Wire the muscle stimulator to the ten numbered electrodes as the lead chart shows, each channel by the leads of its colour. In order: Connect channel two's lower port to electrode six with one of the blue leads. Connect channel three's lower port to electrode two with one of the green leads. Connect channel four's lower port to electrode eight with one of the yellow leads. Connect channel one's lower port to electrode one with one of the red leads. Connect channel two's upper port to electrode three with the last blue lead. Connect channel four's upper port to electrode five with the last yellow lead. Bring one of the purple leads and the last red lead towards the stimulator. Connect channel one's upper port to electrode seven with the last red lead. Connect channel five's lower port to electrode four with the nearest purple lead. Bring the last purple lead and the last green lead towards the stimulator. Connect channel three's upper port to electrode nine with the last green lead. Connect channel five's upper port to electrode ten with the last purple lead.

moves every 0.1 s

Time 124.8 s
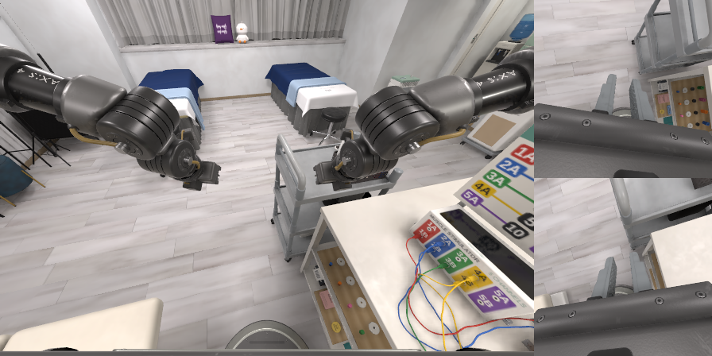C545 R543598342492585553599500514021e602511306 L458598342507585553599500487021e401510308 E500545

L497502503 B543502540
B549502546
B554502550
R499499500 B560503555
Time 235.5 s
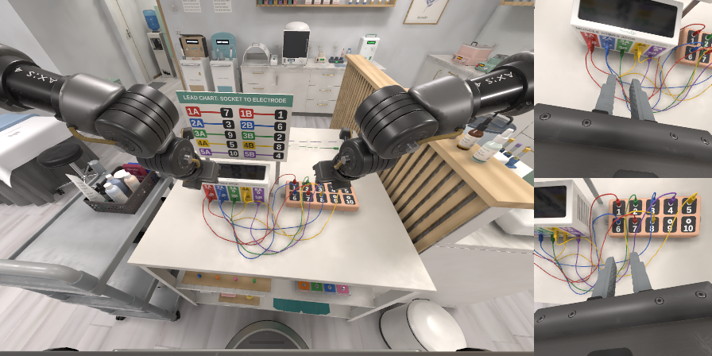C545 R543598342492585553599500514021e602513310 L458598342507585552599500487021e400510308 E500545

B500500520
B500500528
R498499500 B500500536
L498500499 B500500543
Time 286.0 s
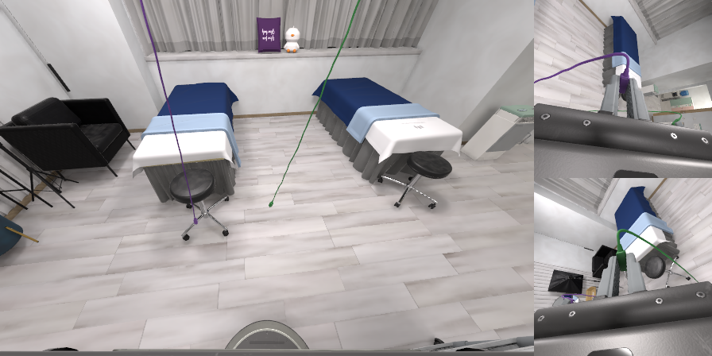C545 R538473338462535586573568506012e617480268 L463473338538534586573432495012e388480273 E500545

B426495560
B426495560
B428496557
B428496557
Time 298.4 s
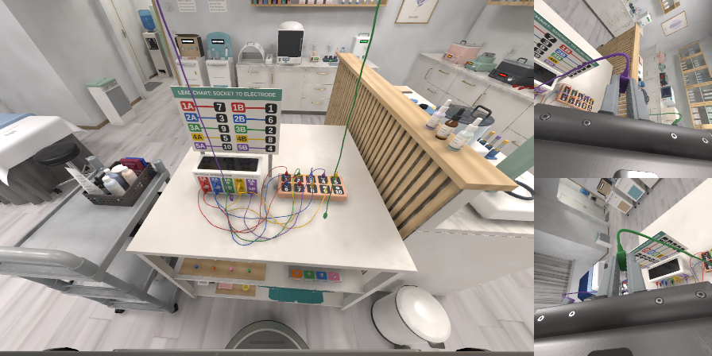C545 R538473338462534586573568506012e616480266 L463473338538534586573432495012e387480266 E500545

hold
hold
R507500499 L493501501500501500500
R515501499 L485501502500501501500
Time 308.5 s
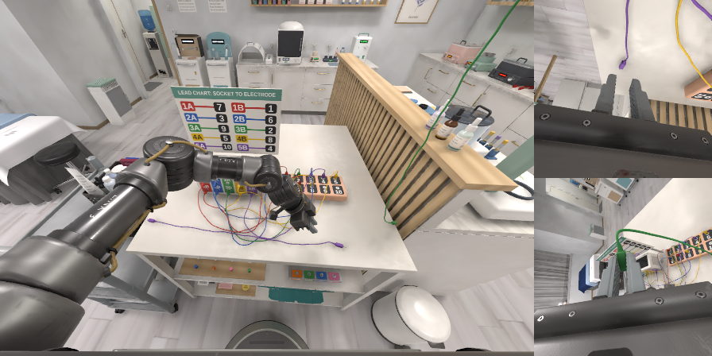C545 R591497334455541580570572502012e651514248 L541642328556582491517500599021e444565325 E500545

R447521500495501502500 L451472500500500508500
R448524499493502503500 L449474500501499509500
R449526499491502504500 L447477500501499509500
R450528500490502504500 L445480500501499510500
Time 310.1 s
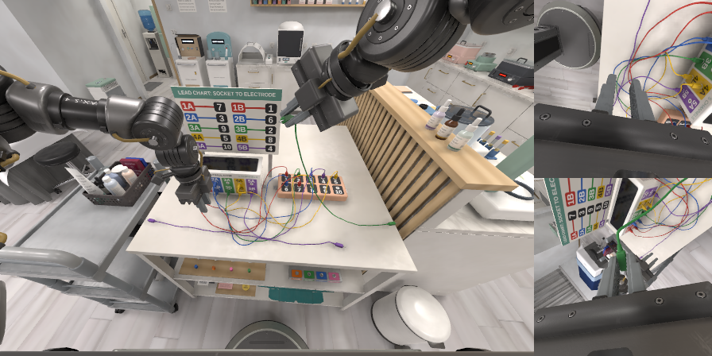C545 R508546334453573550545569443012e601489292 L449617331504600498510501599021e393525311 E500545

R453531500486504506500e459511531 L441496504501498510500
R453533500486504506500e460516530 L442498504501498510500
R455534500486504506500e462520528 L442500504501499510500e483489484
R456535500486505507500e464524527 L443502504501499509500e484490484
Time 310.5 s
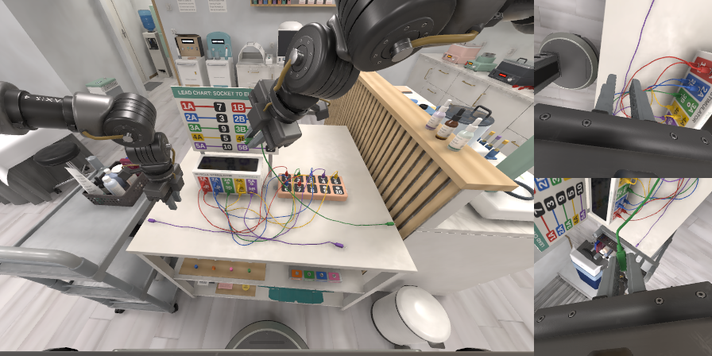C545 R488559334450578538535558427012e584495304 L425616333491600500508501600021e384522304 E500545

R458537500486505507500 L443504504501499508500e481497484
R460539500486504506500 L444508504501499508500
R462542500486504506500 L445510504501499508500
R465544500487504506500 L448512503501500507500
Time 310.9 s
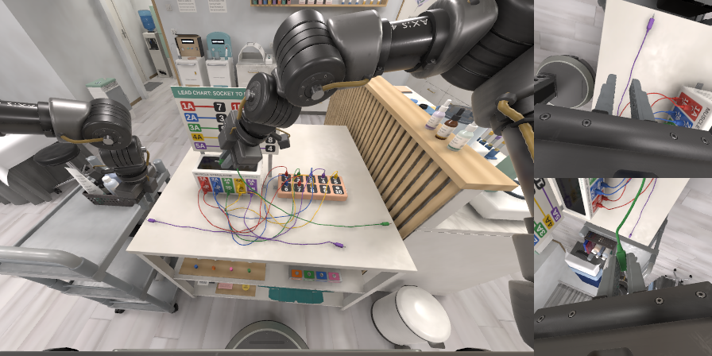C545 R471576334445580525525544414012e570508315 L401619334480598501507501600021e375523298 E500545

R468546500487504506500 L456512503501500505500
R471546501488504506500e479543517 L467509502501499504500
R473547500488504506500e480544514 L480505501
R474549500488504505500e481547512 L492502500500500502500
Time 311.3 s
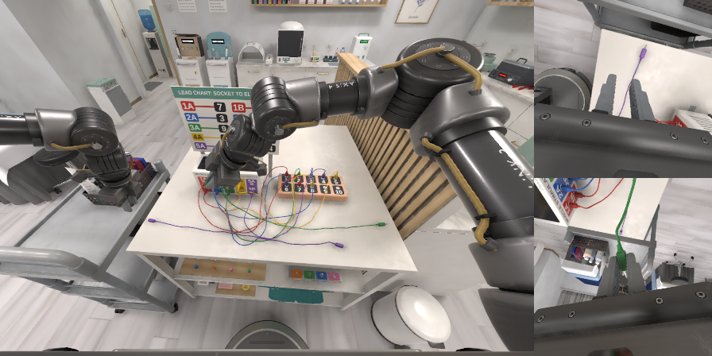C545 R458596334440579513517529406012e560527323 L386623335475597501506500600021e370527294 E500545

R475549500489503505500e481548509
R476550501489503505500e482548506
R477550501490504505500
R477550500490503505500
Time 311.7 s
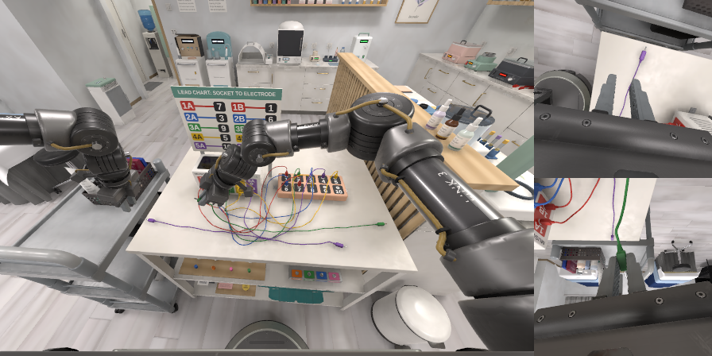C545 R447616334435576503511514402012e552546325 L386623335474596501506500600021e370527294 E500545

R477550500491503504500
R478551500492503504500
R479552500494502503500e478543490
R480552501496502502500e475539487
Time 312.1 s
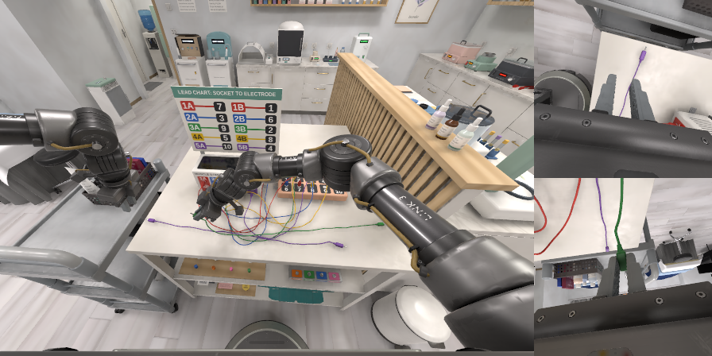C545 R437638334431573496507502400012e543567323 L386623335474596501506500600021e370527294 E500545

R482549501e473536485
R483548500e472534483
R485542501
R487535501
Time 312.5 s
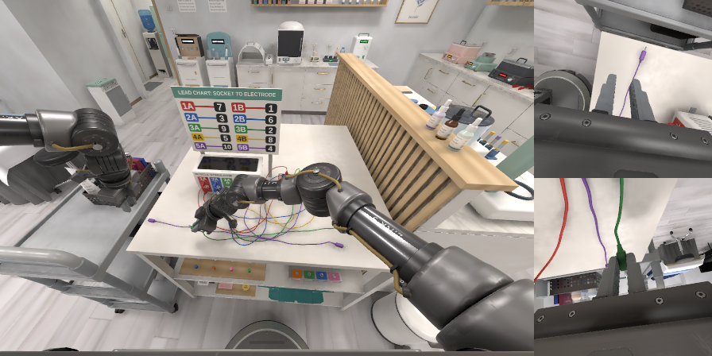C545 R430658334431572496506500400012e531581316 L386623335474596501506500600021e370527294 E500545

R490527501
R493520501
R496513501
hold
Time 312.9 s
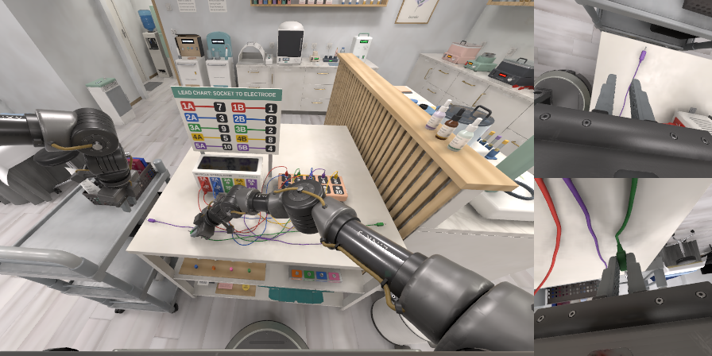C545 R426667334431572496506500400012e524587310 L386623335474596501506500600021e370527294 E500545

R500501500
hold
hold
R500501500500500501510
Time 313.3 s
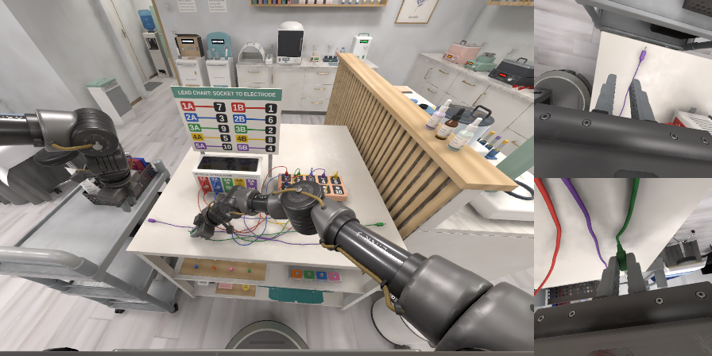C545 R426667334431572496506500400012e524587310 L386623335474596501506500600021e370527294 E500545

R500501500500500500509
hold
hold
R502497500
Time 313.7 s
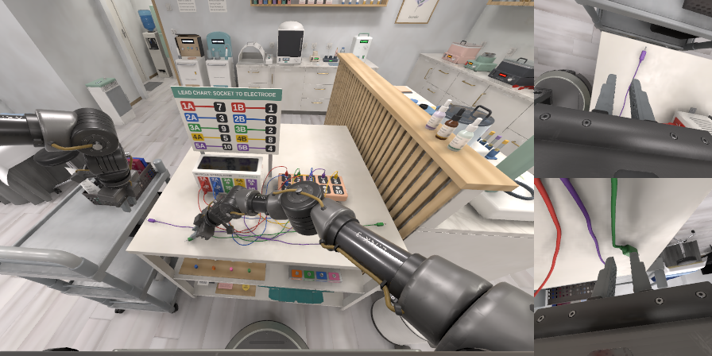C545 R426667334431572496506500400021e524588310 L386623335474596501506500600021e370527294 E500545

R509489500
R518481501
R529473502
R537468501501499500500e547474525
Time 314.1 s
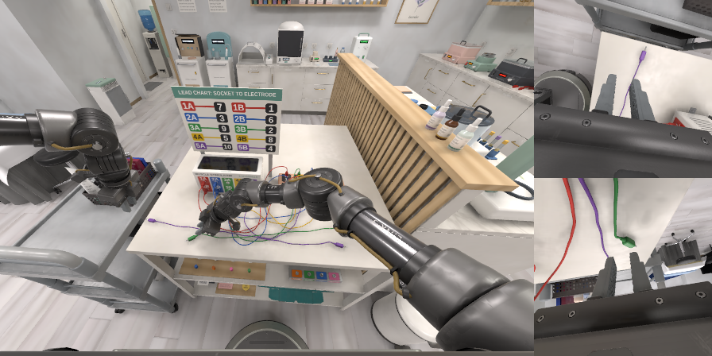C545 R435658334431572497506501400021e534583316 L386623335474597501506500600021e370527294 E500545

R542467499505495497500e544465523
R542469497510490494500e537459518
R540472496513488493500e529459514
R538475496513487492500
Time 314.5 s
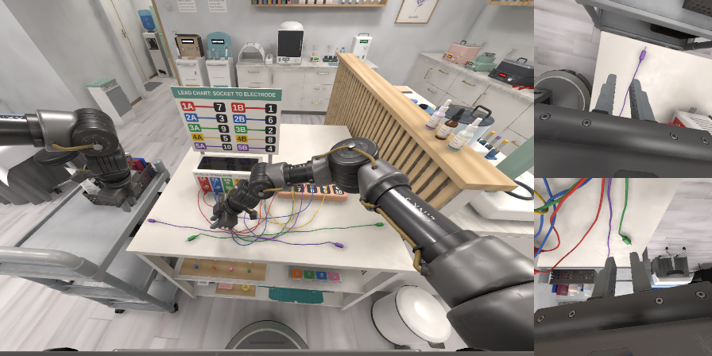C545 R452646333437578500519515403021e551567324 L386623335474596501506500600021e370527294 E500545

R538478495512487491500
R537479496512487491500
R536482496512487491500
R536483495511486491500e513463500
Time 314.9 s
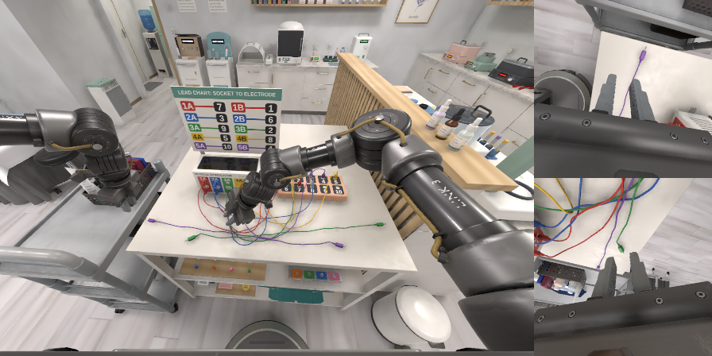C545 R467637331447585503539528412021e559552326 L386623335474596501506500600021e370527294 E500545

R535484495511486491500e511462498
R535485496511486491500
R534486496510486490500
R534487496509485490500
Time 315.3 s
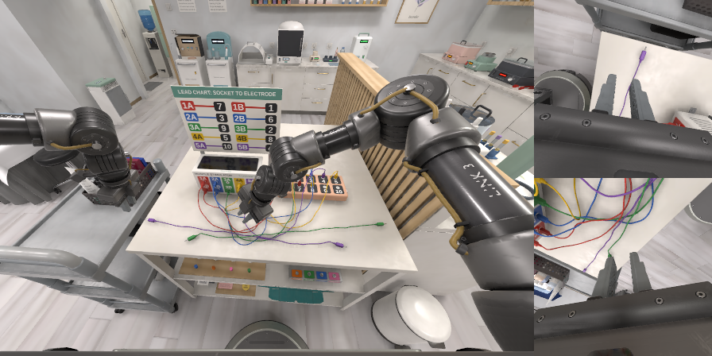C545 R481630330457590507559534427021e564537325 L386623335474596501506500600021e370527294 E500545

R534489496508485490500
R535491496508485490500
R535492497508485490500
R534492497507485490500e507475493
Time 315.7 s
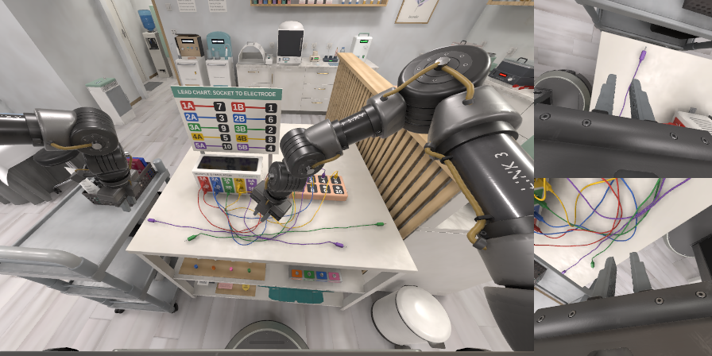C545 R496627328468594510578532446021e569527323 L386623335474596501506500600021e370527294 E500545

R533492497506485490500e506476493
R534493497506484490500e508480493
R535494497505484490500e508482492
R535494497505484490500
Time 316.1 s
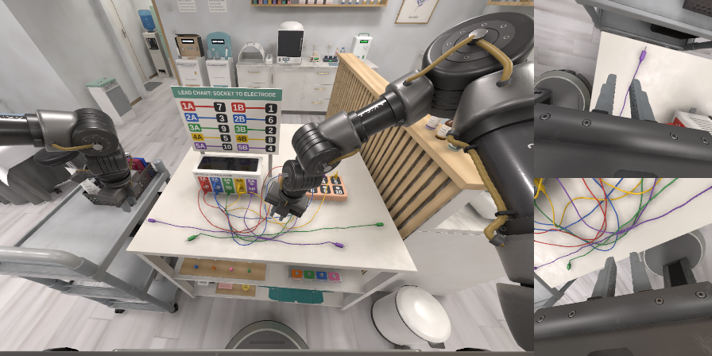C545 R510624327479597512592524468021e572518320 L386623335474596501506500600021e370527294 E500545

R535494497504484490500
R534494497503484490500
R534494498502483490500e515494495
R535494498502483490500e518497496
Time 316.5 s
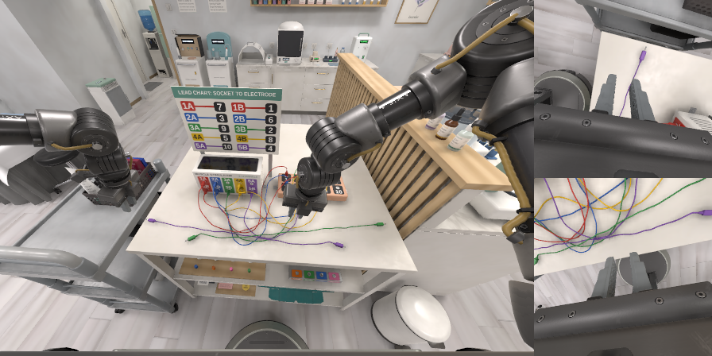C545 R524622326490599513599511492021e578513317 L386623335474597501506500600021e370527295 E500545

R536495498501483490500e516494495
R537495498501483490500e515492493
R536495497500483490500e520499495
R535495497499483491500e522501495
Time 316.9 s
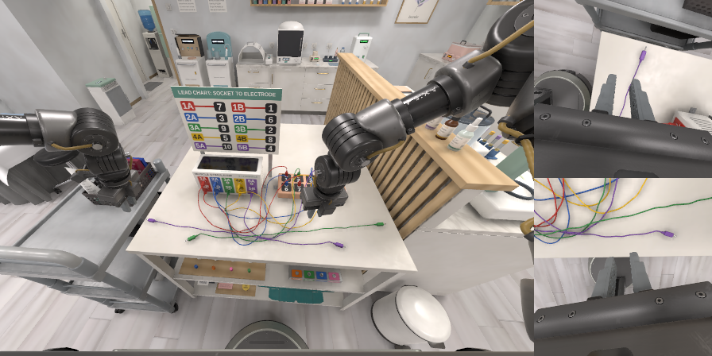C545 R539619325500599512598497517021e586512315 L386623335474596501506500600021e370527294 E500545

R536496498499483492500
R538496498498483492500e524501493
R538496498498483492500e526505493
R538496498497483492500e526505492
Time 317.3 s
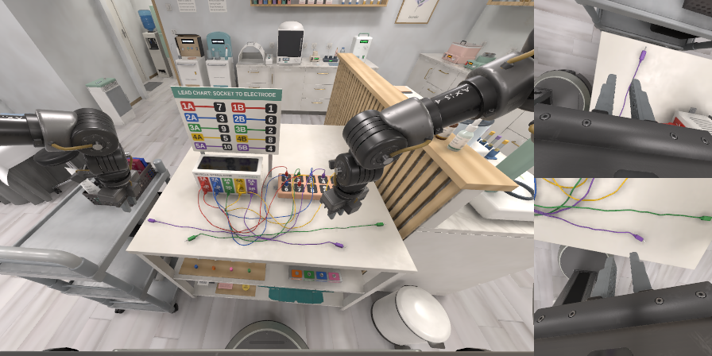C545 R555618325509599511590487541021e596512312 L386623335474596501506500600021e370527294 E500545

R538497498496483492500e528508492
R538497498496482493500e529508490 L502501500
R539498497496482494500 L511505500
R540497497495482494500 L521510499500500501500e515500515
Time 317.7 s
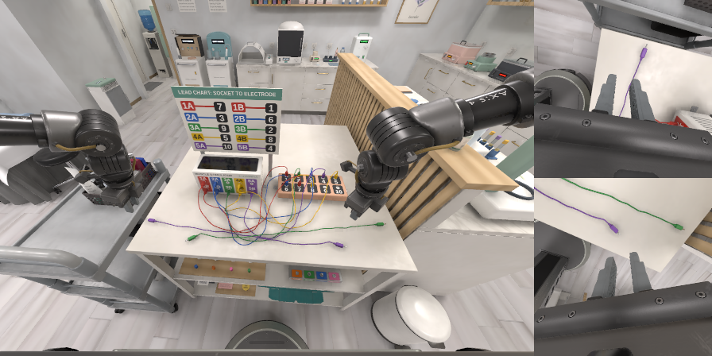C545 R571616324516598508575483564021e609515307 L389625335474596501506500600021e371527296 E500545

R541498497494482494500 L531514499500499502500
R542499498494482495500 L539518499500499503500
R543501498494483495500 L543521500500499504500
R544501498494482496500 L545523500500498505500
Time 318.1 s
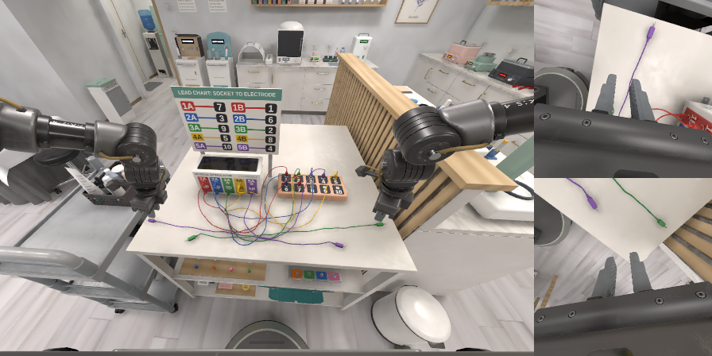C545 R589616323521598505555484582021e620516300 L404633335469595501504500600021e383530307 E500545

R545503497494482496500e528505479 L545524499500498505500
R546504496494482497500e526506478 L543524499500497506500
R547506496493482497500e528509477 L541526499500497507500
R549508497493482498500e527512476 L540528499500497508500
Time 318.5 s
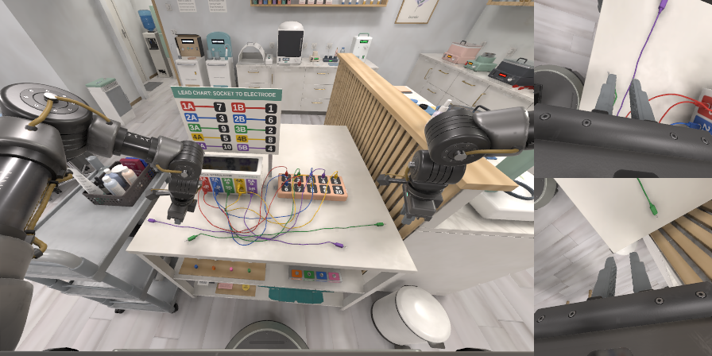C545 R608618321524597501530491595021e632519291 L422644335460592499500501600021e405539320 E500545

R551511497493482498500e526513476 L537530499500497510500e568524520
R549511497494483498500e523513477 L531530499501496510500e568523514
R543510497495486499500e519512480 L520529499501496509500e553526507
R532508497497490499500 L509525499500497507500
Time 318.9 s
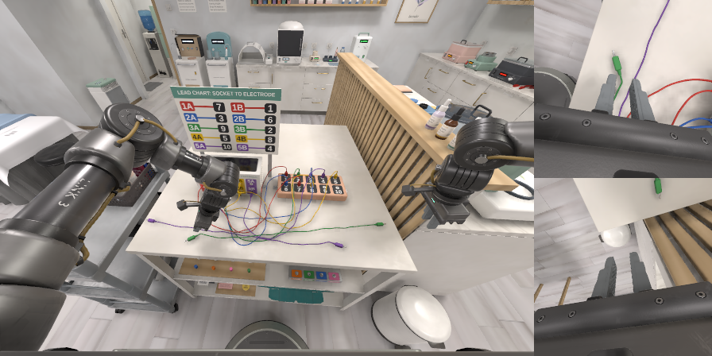C545 R627623320525597499509499600021e641525281 L433656334447585497494500600021e430550326 E500545

R516504498498495499500 L501514499500499504500
hold
hold
hold
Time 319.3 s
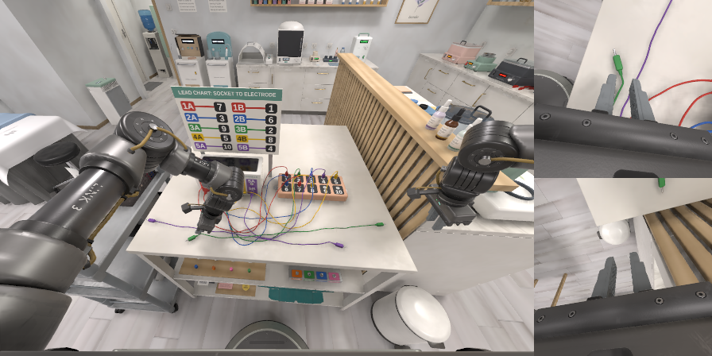C545 R630624320526597498506500600021e644526280 L434658334446584497494500600021e435554326 E500545

hold
hold
R494506507500499499500e496504509 L499500501500497500500
R487513514500499498500e489511522 L498500501500494500500
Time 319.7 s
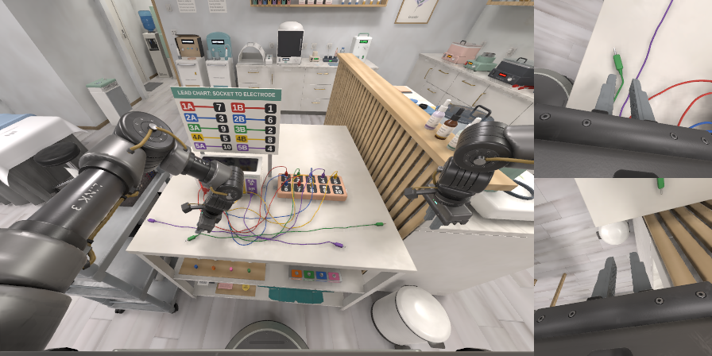C545 R629626322527596499505500600021e642527282 L433658335446584495491500600021e434554327 E500545

R480521522500498495500e478512536 L497501501500492500500
R476527527500498493500 L497501501500490500500
R475531530501497491500 L497501501500488500500
R475533530501496489500 L496500501500487500500
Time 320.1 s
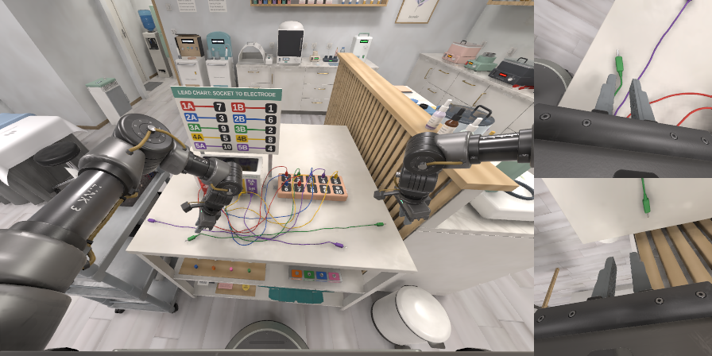C545 R619637333537593500502500600021e629533299 L432658335447584487476500597021e433555326 E500545

R476534528501495487500 L496500500500486500500e500500501
R479535527501494485500 L497500499500486500500e503497501
R485534524501494484500 L498500500500487500500
R490532519501494484500 L497499501500488500500
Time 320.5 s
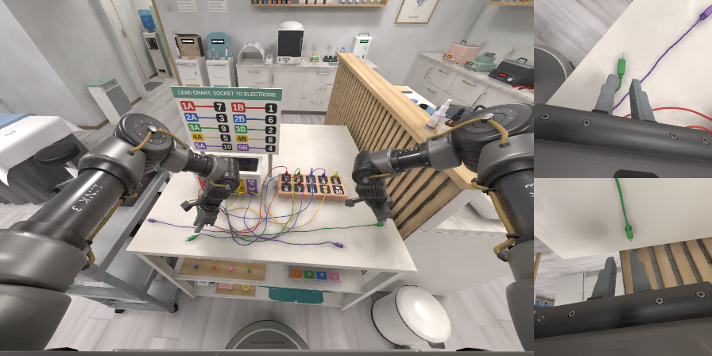C545 R612652344556583504494500600021e606546317 L431658335450584477458500591021e433555326 E500545

R496527513501494486500 L498500500500490500500
R501521508501495489500 L498500500500493500500
R503511503501497493500 L500499499500496500500
R502504501
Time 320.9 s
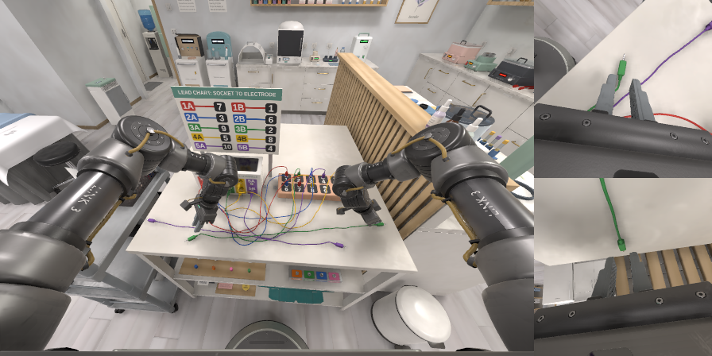C545 R611659346566574508488500599021e593558323 L431658335453584472450500586021e432556326 E500545

R501500500
L500500500
hold
R504503500500501500500 L497505499
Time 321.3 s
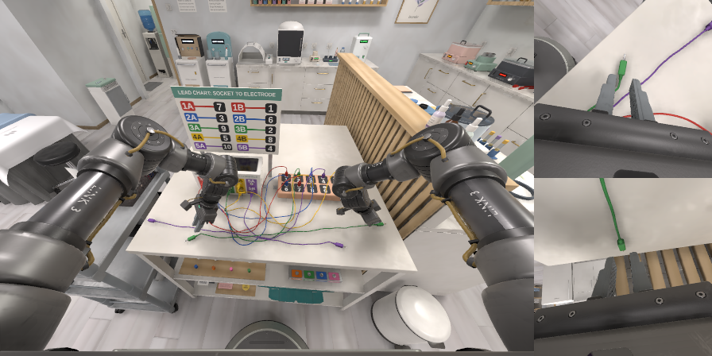C545 R611659347566574508488500599021e593558323 L431658335453584473450500586021e432556326 E500545

R512511501500503500500 L492514496
R517517501500503500500e511517495 L488520494
R517517500500502500500e513520494 L488520493
R515515500 L490518494
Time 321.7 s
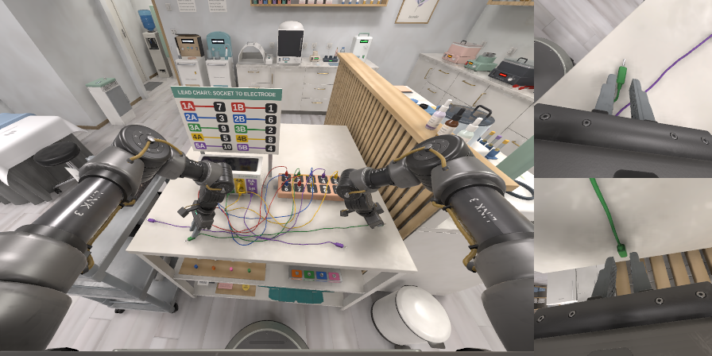C545 R618666347567574505492500600021e596564321 L426666332453584473450500586021e429561326 E500545

R513513501 L492515495
R509510500e506510496 L493511496
R506506500e507509496 L495507497
R504504500e507507496 L498505498
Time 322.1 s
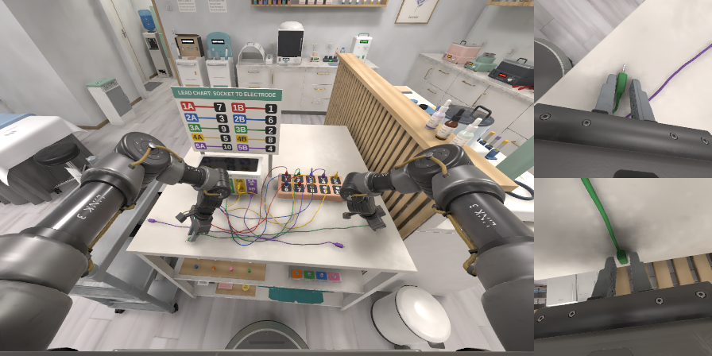C545 R622670347567574505492500600021e599568320 L424670331453584473450500587021e428565325 E500545

hold
L500500500
hold
R499499499500500500479 L499500500500500500479
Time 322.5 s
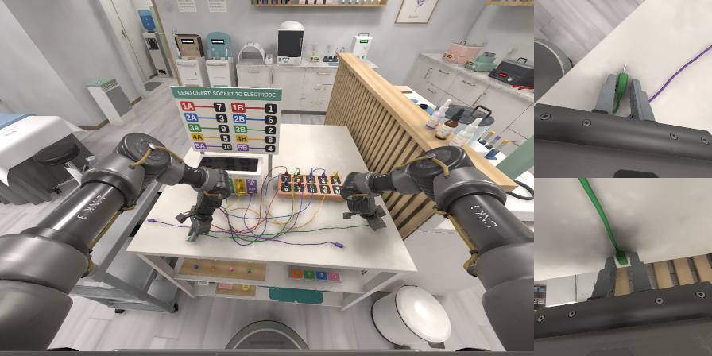C545 R622670347567574506492500600021e600569319 L424671331453584473450500587021e428565325 E500545

hold
R500500500
hold
hold
hold
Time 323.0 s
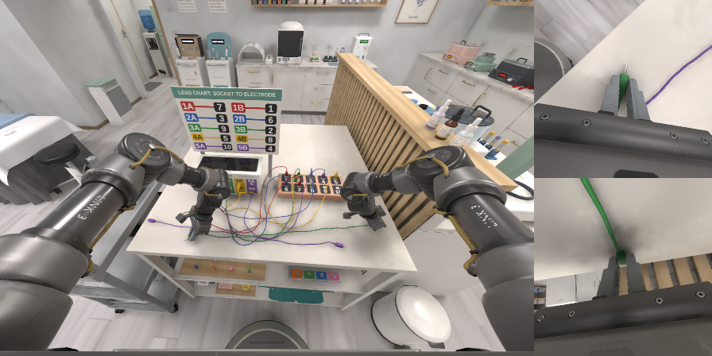C545 R622670347567574506492500600012e600569319 L423671331453584473450500587012e428565325 E500545

R499496500 L502494501
R498488500 L504484503500502500500
R495480502501502502500 L507477505500507500500e504479502
R492474504502504504500 L509475506500512500500e510475503
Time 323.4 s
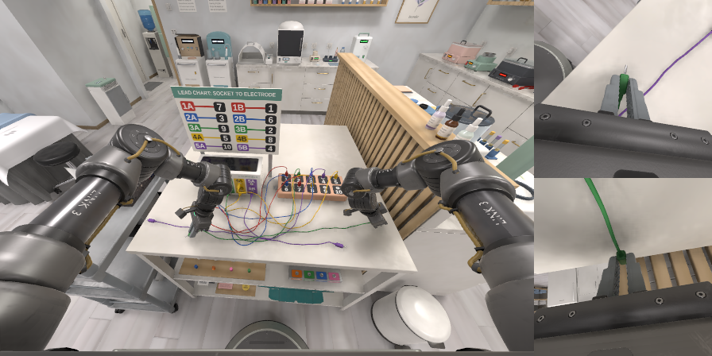C545 R620664348565575505494499600012e601565319 L426664333451584476456500590012e428560326 E500545

R490472505503506506500 L512476509500516500500
R487472508505508508500 L514478512500518500500
R486474510506510510500 L514481513500520500500
R484478511506510511500 L514485513500520500500
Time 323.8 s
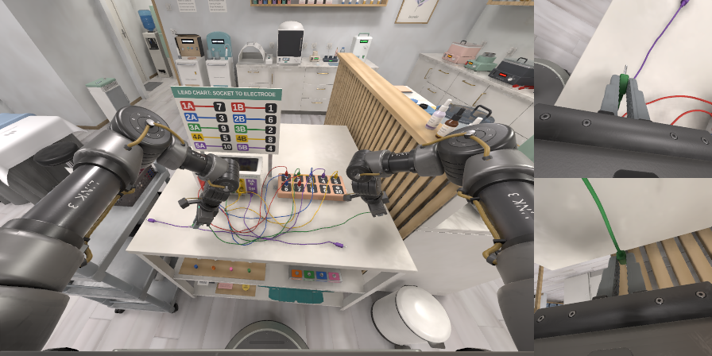C545 R615653351556583504506491599012e605555318 L431655338446584490481500598012e434551326 E500545

R484480511506510511500 L513487513500520500500
R484482512506510510500 L513489513500520500500
R484484512506510510500 L513490514500520500500
R484486513506510510500 L513492514500520500500
